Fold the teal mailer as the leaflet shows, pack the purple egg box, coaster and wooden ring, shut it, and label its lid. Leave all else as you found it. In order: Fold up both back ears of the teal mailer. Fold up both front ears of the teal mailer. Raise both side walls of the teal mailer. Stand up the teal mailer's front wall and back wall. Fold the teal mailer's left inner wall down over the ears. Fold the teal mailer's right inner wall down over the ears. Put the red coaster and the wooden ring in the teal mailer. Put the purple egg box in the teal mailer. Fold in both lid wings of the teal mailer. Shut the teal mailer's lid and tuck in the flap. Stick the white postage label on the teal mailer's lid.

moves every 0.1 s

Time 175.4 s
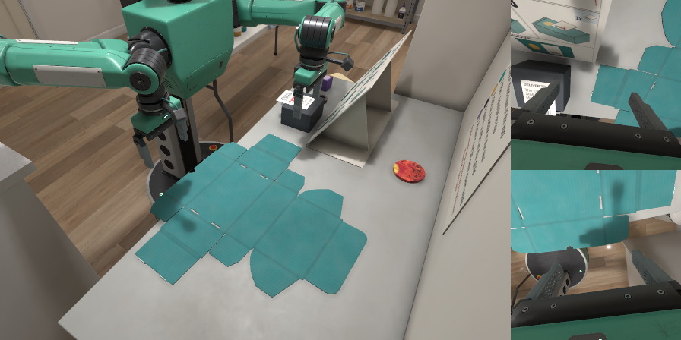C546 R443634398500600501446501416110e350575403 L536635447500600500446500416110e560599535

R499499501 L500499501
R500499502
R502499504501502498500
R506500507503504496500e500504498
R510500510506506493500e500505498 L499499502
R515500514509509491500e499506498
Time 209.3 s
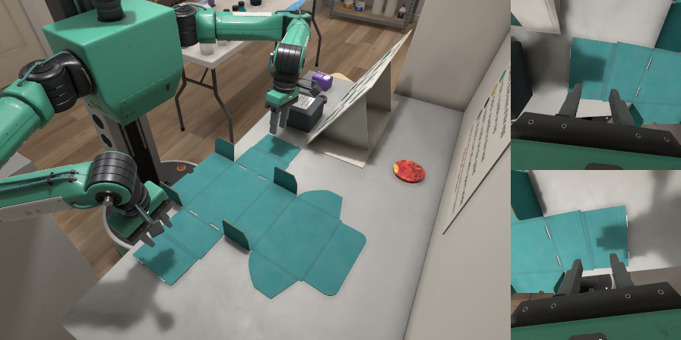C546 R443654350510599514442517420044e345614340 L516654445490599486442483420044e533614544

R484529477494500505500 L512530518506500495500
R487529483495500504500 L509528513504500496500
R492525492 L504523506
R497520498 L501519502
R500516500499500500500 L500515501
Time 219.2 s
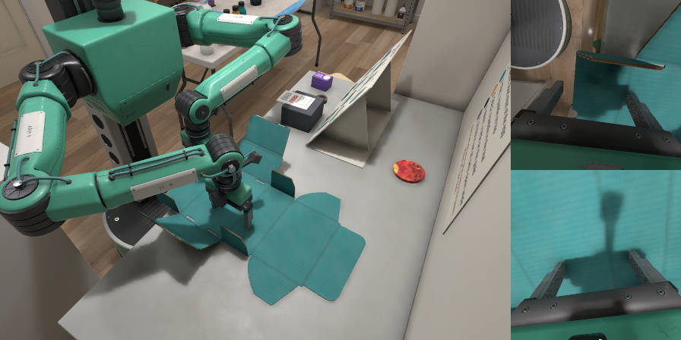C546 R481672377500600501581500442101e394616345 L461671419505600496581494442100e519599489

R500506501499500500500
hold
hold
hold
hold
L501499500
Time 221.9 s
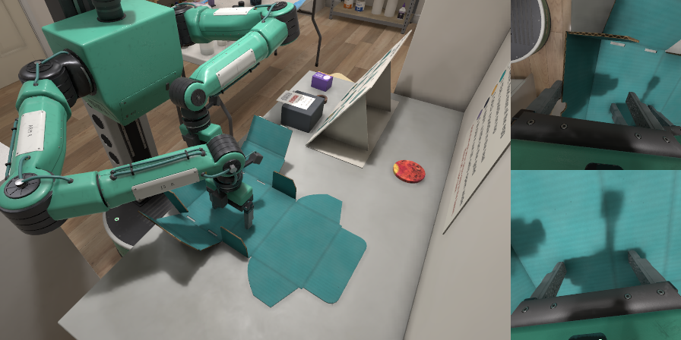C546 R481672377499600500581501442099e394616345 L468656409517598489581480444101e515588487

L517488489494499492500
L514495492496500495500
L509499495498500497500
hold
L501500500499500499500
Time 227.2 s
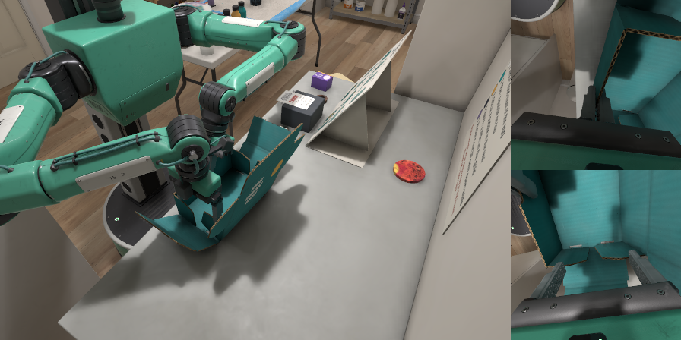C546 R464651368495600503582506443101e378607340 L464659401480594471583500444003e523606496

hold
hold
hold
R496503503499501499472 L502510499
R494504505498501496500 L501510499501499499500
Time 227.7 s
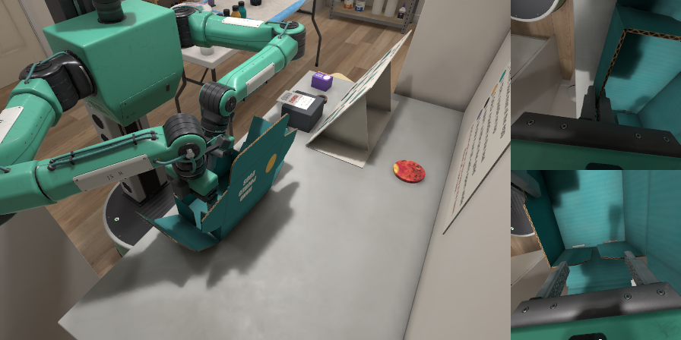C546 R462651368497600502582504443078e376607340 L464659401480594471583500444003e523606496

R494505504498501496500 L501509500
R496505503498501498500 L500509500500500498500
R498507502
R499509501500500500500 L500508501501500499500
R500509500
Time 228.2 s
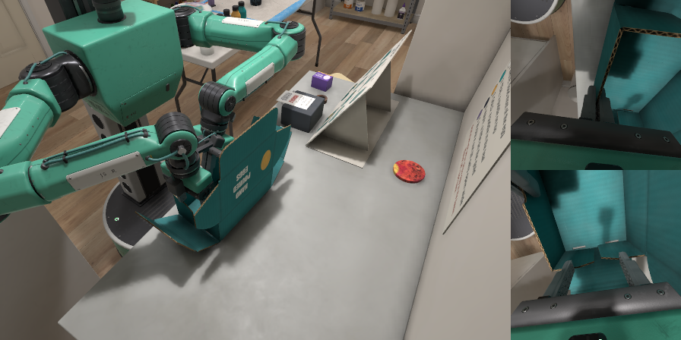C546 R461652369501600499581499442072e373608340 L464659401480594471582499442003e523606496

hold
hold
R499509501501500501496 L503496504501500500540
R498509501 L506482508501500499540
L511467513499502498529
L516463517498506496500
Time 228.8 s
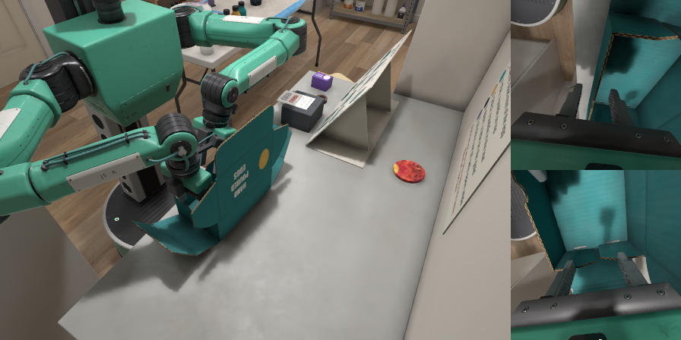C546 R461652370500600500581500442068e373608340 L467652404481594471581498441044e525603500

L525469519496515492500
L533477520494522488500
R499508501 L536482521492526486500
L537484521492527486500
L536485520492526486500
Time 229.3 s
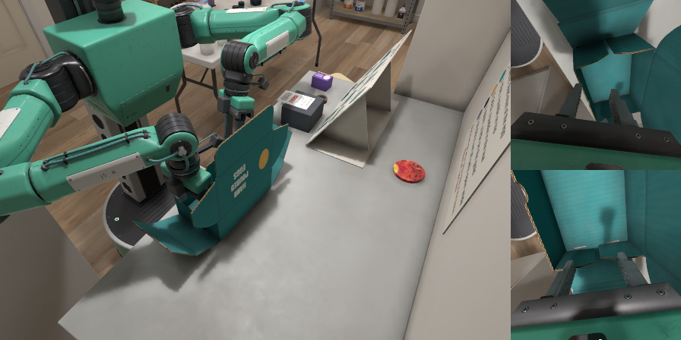C546 R461652370500600500581500442068e373608340 L484639415489593466549475416044e530598517

L536486520492526486500
L535488520492527486500e506502539
L535490520492527486500
L534493520492526485500
L534498521492526485500
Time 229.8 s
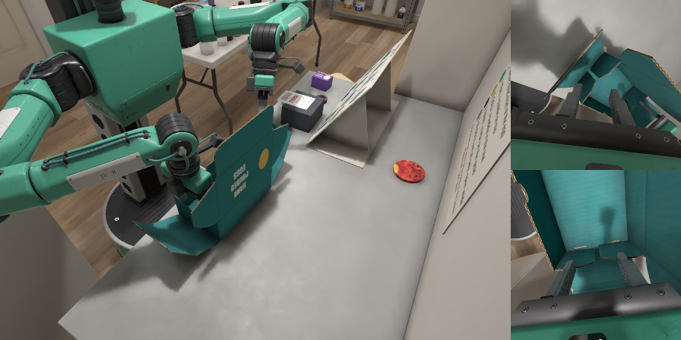C546 R461652370500600500581500442068e373608340 L502633425493590457500456410044e533600538

L533504521492527486500
L532510521492527486500
L530516520492526486500
L527520518492523487500
L515525509495515492500
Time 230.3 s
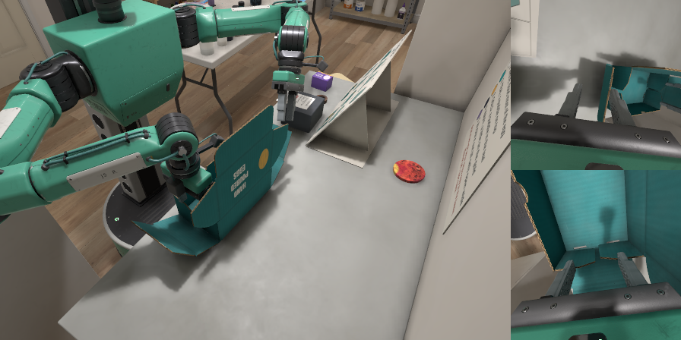C546 R461652370500600500581500442068e373608340 L521640437492583445444451433044e532611558

L503529499498507496500e500511504
Re500503500 L494530490e501510492
L489528485500501499500e502513484
L486526482e503510483
L485524481499500501500
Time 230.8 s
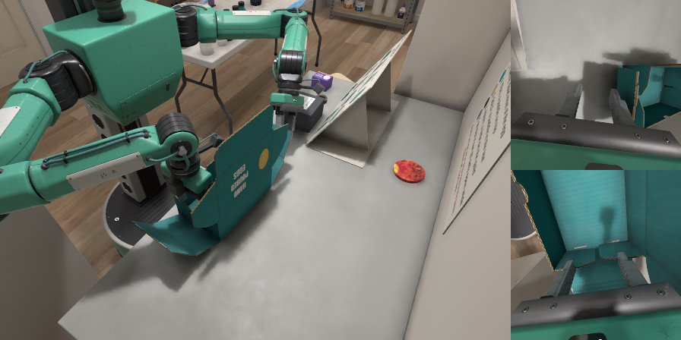C546 R461652370500600500581500442068e373608340 L518655432492583444437452439044e532617555

L486515480497501503500
L485506479493502505500
L484499477489504507500
L482496475487505509500
L484492478490504506500
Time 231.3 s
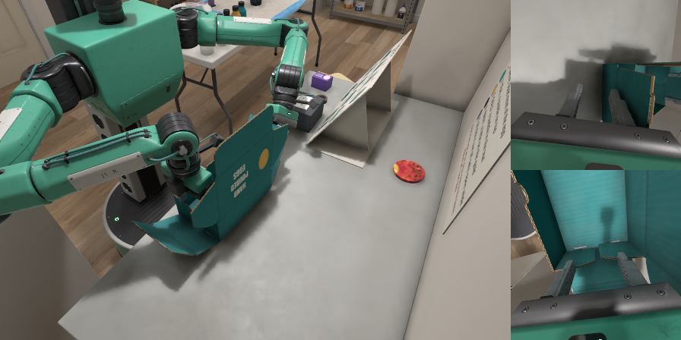C546 R461652370500600500581500442068e373608340 L511657421479571433441436451044e532624550

L489487483495502502500
L489481483
L487479483
L484487483502499498500
L482497484504498497500
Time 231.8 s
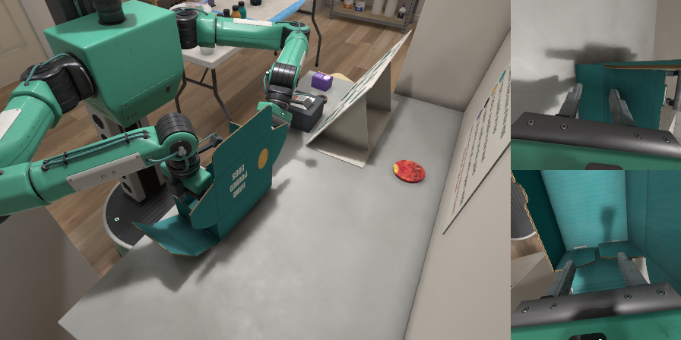C546 R461652369500600500581500442068e373608340 L504649412477569431441434453043e533622540

L481504486506498496500
L482507488506498495500
L487506492504499497500
hold
hold
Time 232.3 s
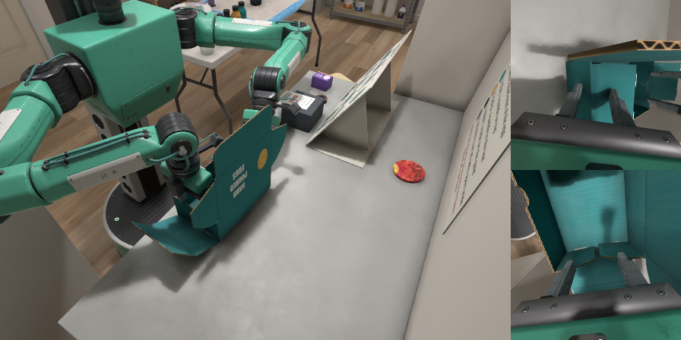C546 R461652370500600500581500442068e373608340 L498651407483575436439441447044e533619531

hold
L496505497508497495500
L494508495515494489500
L494509494518493487500
L496511496519492487500
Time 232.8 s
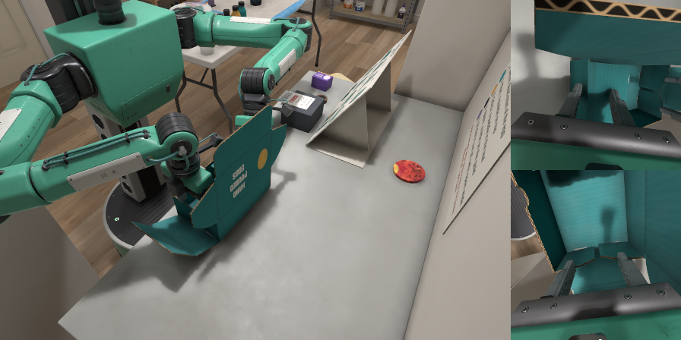C546 R461652370500600500581500442068e373608340 L496653405497586449437458434044e531611519

L498514498519493487500
L499518498518493488500
L500522498515494490500
L501525499512496492500
L501527500508497495500
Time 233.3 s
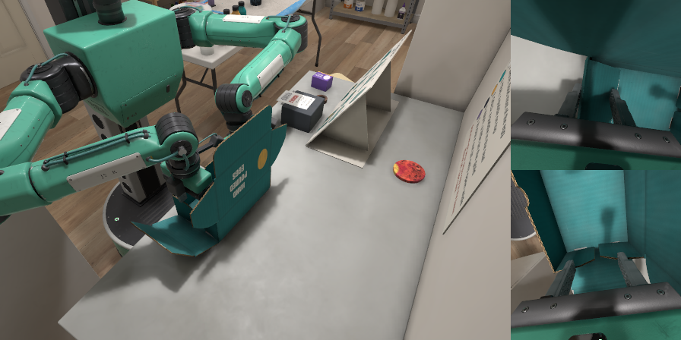C546 R461652370500600500581500442068e373608340 L496660404519595476441492420045e525603500

L501524502505498497500
L500515502503499498500
L500506501
hold
hold
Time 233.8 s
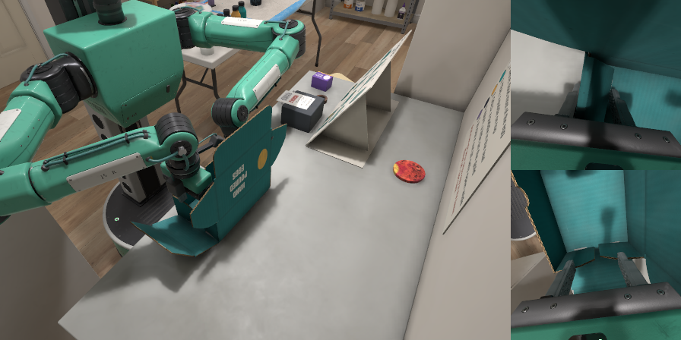C546 R461652370500600500581500442068e373608340 L496668404524595483443500418044e523605497

L503500504500500500490
L505500507500500500460
L506500509500500500460
L505500508501500500490
L503501505502500500490
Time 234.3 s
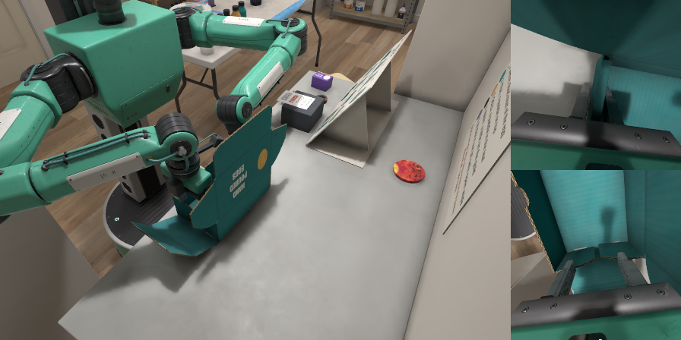C546 R461652370500600500581500442068e373608340 L498668408524596482442499418020e525605500

L501501502501500500479
L502504502
L501508501
L501512501
L501516501
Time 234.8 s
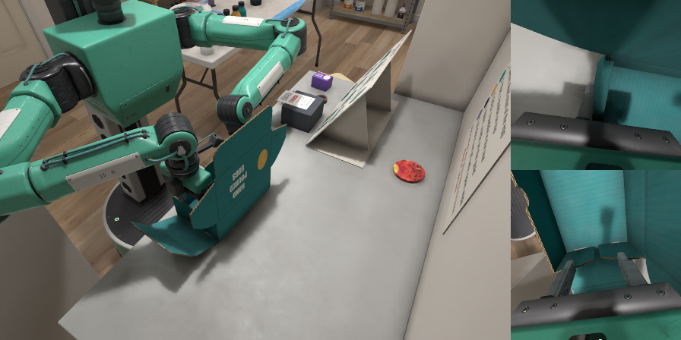C546 R460652370501600500581499442068e373608340 L498668408523596483442500418009e525605500

L501520501
L501523501
L501523501
hold
hold
R500495500500500500477 L501516501
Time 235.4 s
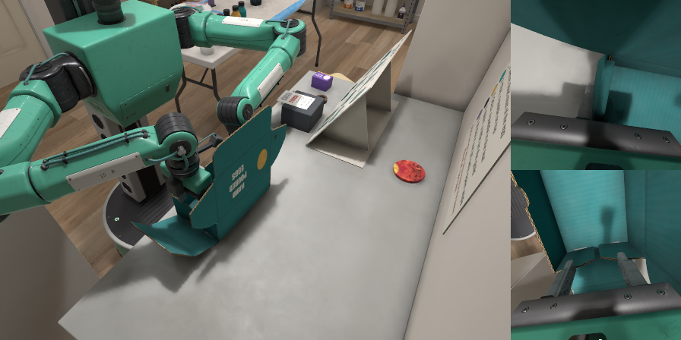C546 R460652370500600500581500442067e373608340 L498669408523596483442499419009e525606500

R499482499501502500500 L501513501
R496473492504509498500
R491473484508518497500
R488480477510524496500
R488487475511527496500
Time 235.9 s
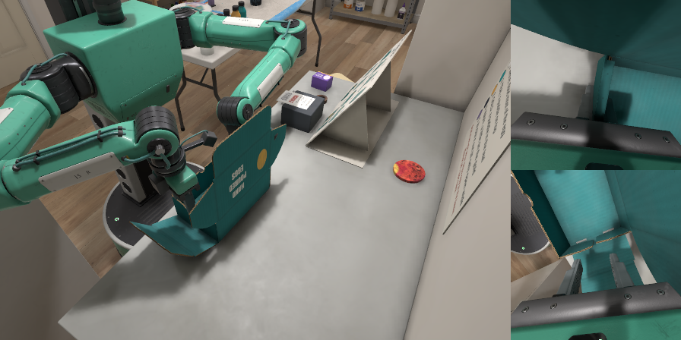C546 R457642363505599510565504424044e365607339 L498669408523596483442499419009e525606500

R488492474512528496500e467503499
R488494474512528495500e467503501
R488496474512528495500e468505502 Le499505497
R488499473513528496500e468507503
R489502473512528496500
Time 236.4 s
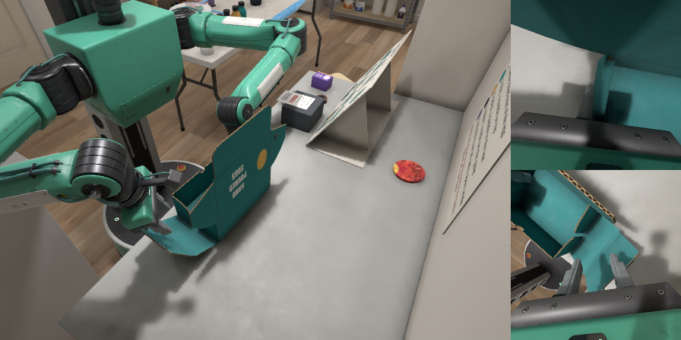C546 R450639349523594525519521404044e347609340 L498669408523596483442499419009e525605500

R488506473512528496500
R489506472512528495500
R489509472512528495500
R490513475511526496500
R492518479509522497500
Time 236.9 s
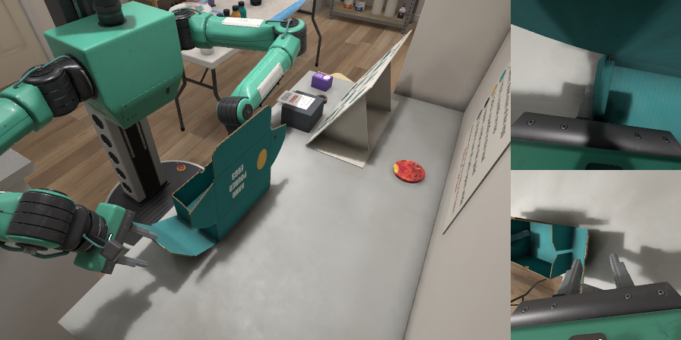C546 R444644334544585528472543414044e331613343 L498669408523596483442500419009e525606501

R498524491506514498500
R505529503e497502501
R511529513500501500500e504502499
R513526519
R514524521500500500500
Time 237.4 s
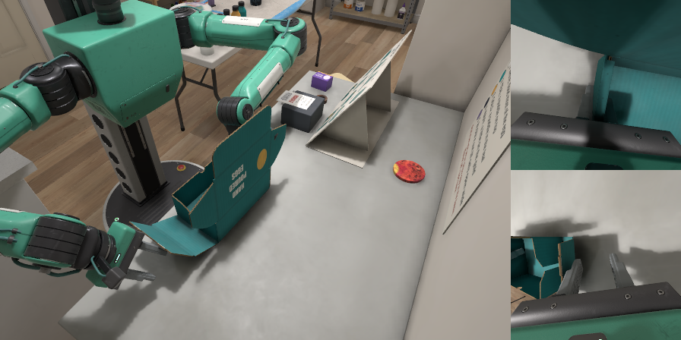C546 R447658336549583526462548421044e329616344 L498669408523596483442499419009e525605500

R515519521501500499500
R516509522504498497500
R517497523507497494500
R520492526511496492500
R522492529512494492500
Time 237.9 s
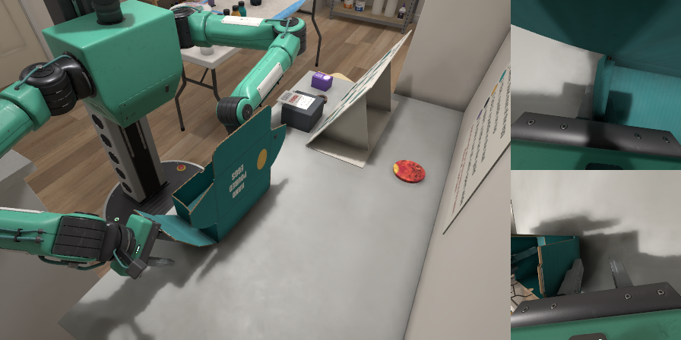C546 R454659346555575537468560426043e333618343 L498669408523596483442500419009e525605500

R520490525508495494500
R517485519503498496500
R514480517
R513479518e511492497
R512487521498501501500
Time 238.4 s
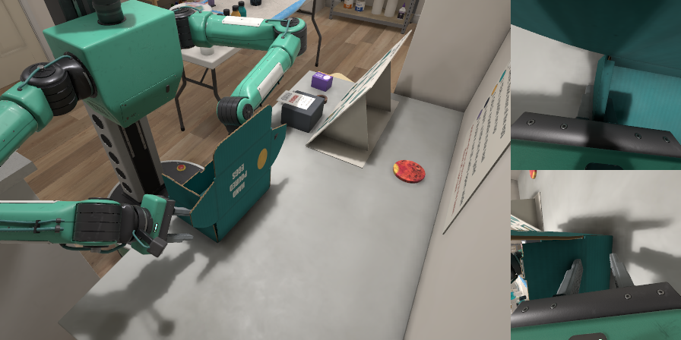C546 R463651358558568545476567430044e338618341 L498669408523596483442499418009e525605501

R511496523496502503500
R509504523494502504500
R507507522494502505500
R504506514496501503500
hold
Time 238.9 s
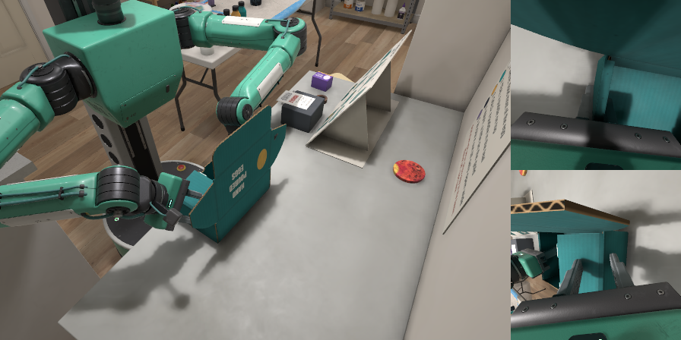C546 R467651367555575537469559425044e343616340 L498669408523596483442500418009e525605500

hold
hold
R501506503493502507500
R503509504485505512500
R504510503482506513500
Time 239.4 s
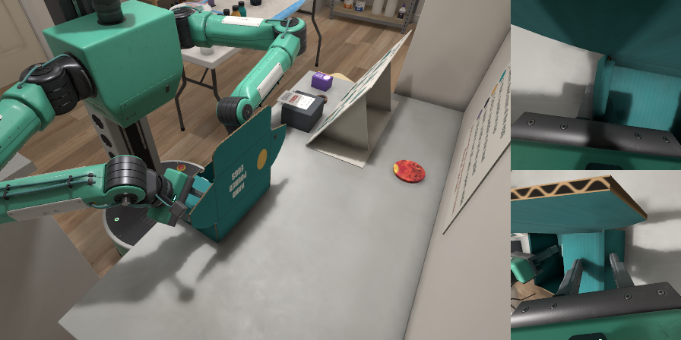C546 R467653368550583527462548421045e348614339 L498669408523596483442500418009e525605500

R504512502482506513500
R504515501483507513500e534486499
R503518501483507513500e535487500
R502522501485505511500
R502525500488504509500
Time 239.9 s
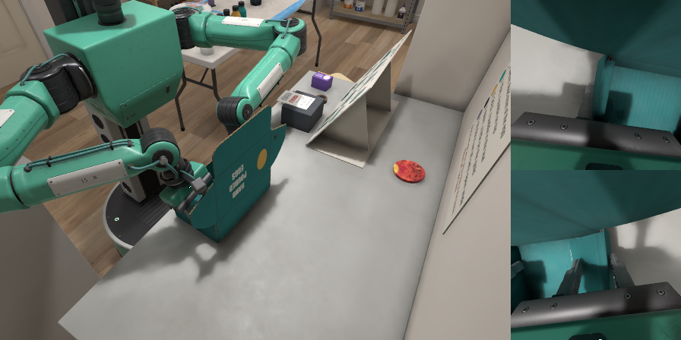C546 R468660368531595492446511417045e364608339 L498669408523596483442500418009e525605500

R501526499493503506500
R500523500496502504500
R500514500498501502500
R500505500
hold
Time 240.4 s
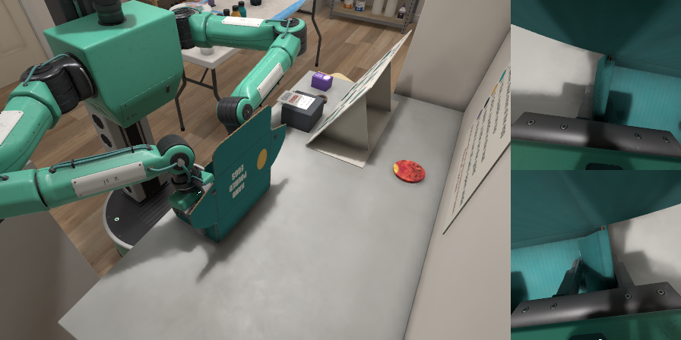C546 R468668368524596483442500418045e370610339 L498669408523596483442500418009e525605500

hold
R498500497500500500490
R496500494500500501490
R496499494500499500490
R496498493500500500465
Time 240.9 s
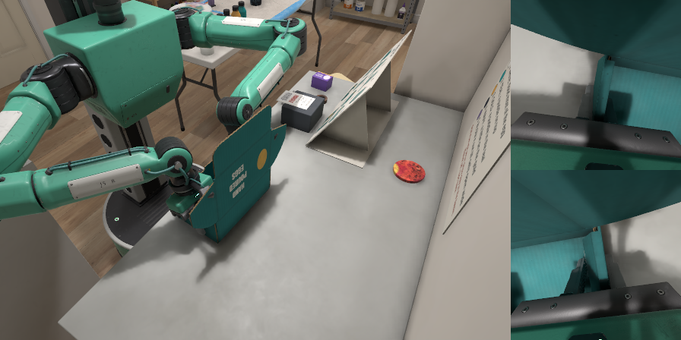C546 R467669366524596483443500418030e368610339 L498669408523596483442500418009e525605500

R496499494
R499501498
R501504502
R501508502
R501513502
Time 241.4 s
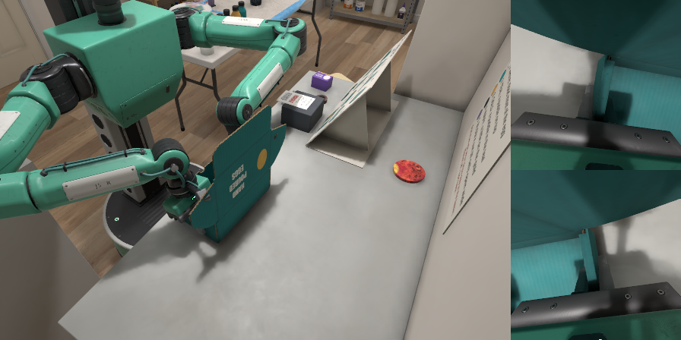C546 R466668364523596483442500419009e366610339 L498669408523596483442500418009e525605500

R501517501
R501521501
R501523501
R501523502
hold
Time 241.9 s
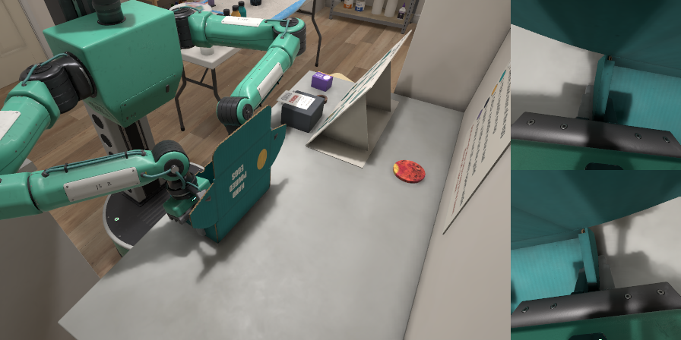C546 R466670364524595482442499418010e367611339 L498669408523596483442499418009e525606500

hold
R501514501 L501507501
R500508500 L501502500
R500503499e499498500 L499500497
R498500497 L496499493
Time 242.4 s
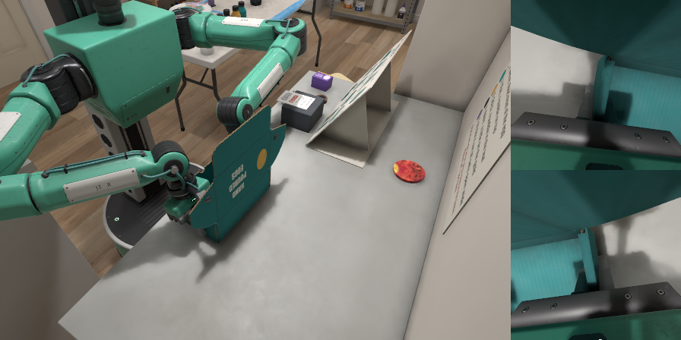C546 R466670364524595483442500418009e366611339 L498669408524596483442500418009e525605500

R493499490 L490499484
R487499484 L484499477
R484499479 L480499473
R483499476 L480499471
R482499474 L480500470
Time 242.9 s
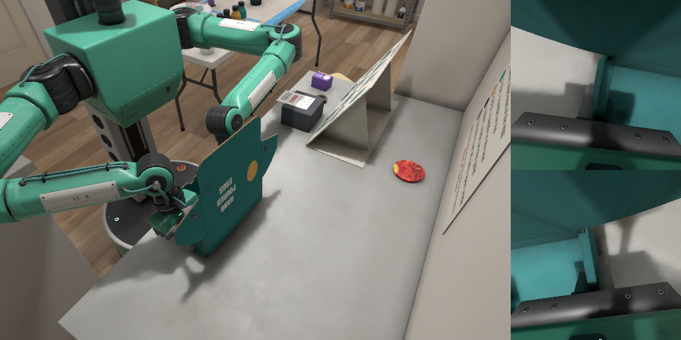C546 R459670352524596483442500418009e355611339 L491669396523596484442501418009e519605488

R482499473 L481500471
R482499473 L481499472
R482499473e481498503 L482499473
R484499476 L485500476
R487499481 L489500482
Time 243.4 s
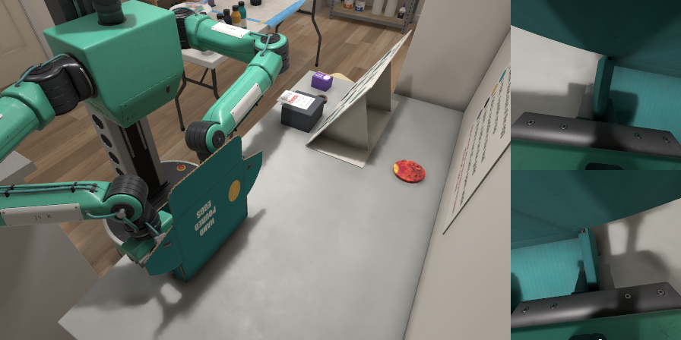C546 R450670337524596483443500418009e343611340 L482669381523596484442500418009e508606474

R492499489 L494500491
hold
hold
hold
R497489502500500500540 L498487504500500499540
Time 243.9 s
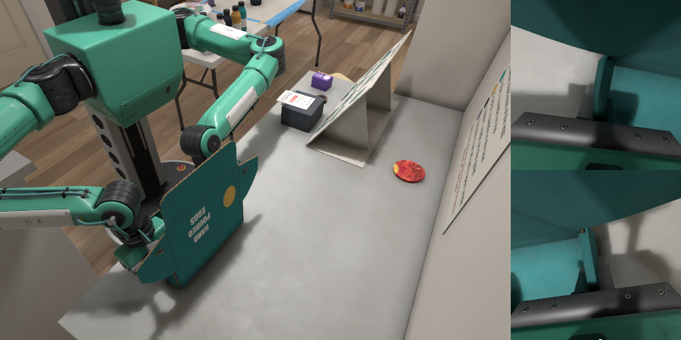C546 R448670334524596483443500418009e341611341 L480669378523596483442499418009e506607472

R494477504500500500540 L495474507500500499540
R492467507500500500540 L491462509500500499540
R490462510500500500519 L490457512500500500519
R488461513500499500500 L494458520500501501500
R485464516501497501500e490489503 L500463530500503501500
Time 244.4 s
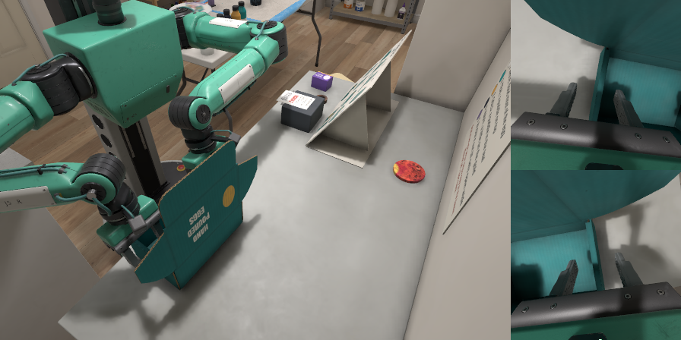C546 R444655337524595483443500418060e337608342 L476652382523596483442500418059e508596475

R481470524501495502500 L507471540501505501500
R476477531501493502500 L512478546501506501500
R473481534501491502500 L513482548502506501500
R473483535501491502500 L513482548502506501500
R473484534501491502500 L513483548502506501500
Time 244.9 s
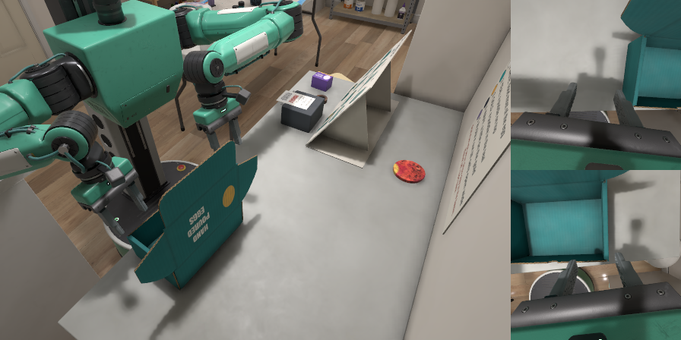C546 R432641351523596487453499412060e327605345 L481638405520596482434500425059e520590496

R475485533501492502500 L513484546501505501500
R480488527501494501500 L510486538501504501500
R486491519501495501500 L507490528501503501500
R493496509 L504495515501502500500
R498499504
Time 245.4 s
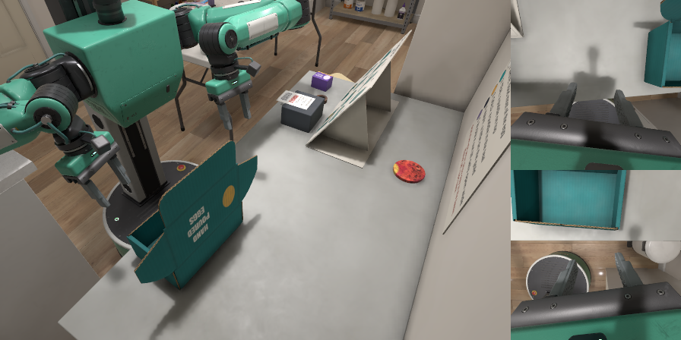C546 R421635365523597491464500407060e321606347 L487631424518597482428500430059e526588512

hold
hold
hold
hold
R500498502
L499500502
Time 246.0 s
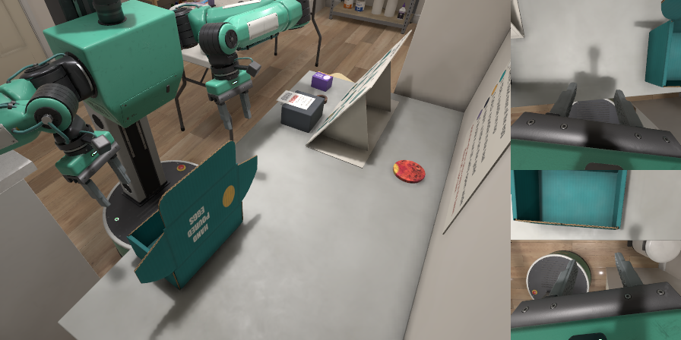C546 R421635365522597491464500407060e322605347 L487631424518597482428500430059e526588512

hold
R500499502
hold
hold
B501501503
B502505511
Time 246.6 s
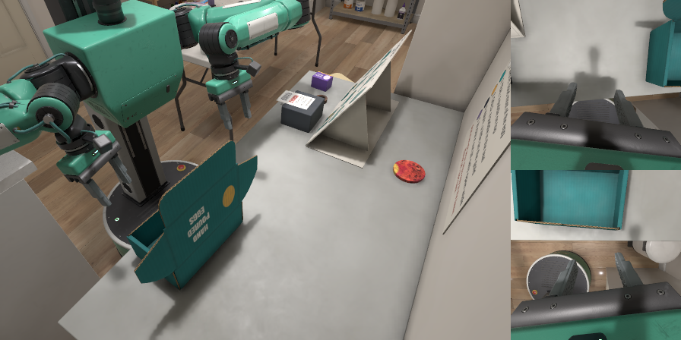C546 R422635366523597492465500406060e322605346 L487631425518597483429501430059e527588513

B504510524
B506516536
B508521547
B509525557
B510528565
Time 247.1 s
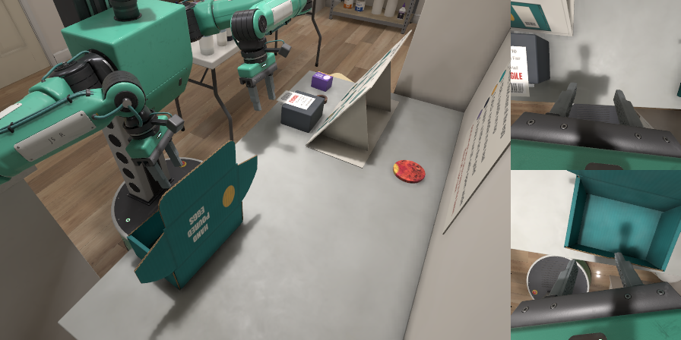C546 R454635381524597496481500402060e355605345 L508632451520597486442500419059e531588540

B511530570
B511532575
B511532576
B511532574
B511531571
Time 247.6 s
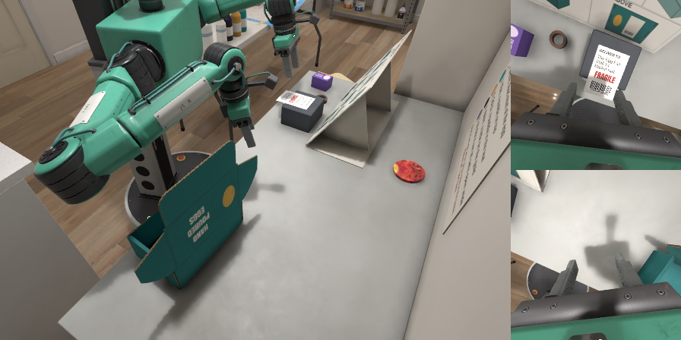C546 R498635417524597502509500400060e412605354 L531631499524597492467500406059e528588591

R498499500 B510529567
B509525560
B508521550
B506517539
B504512528
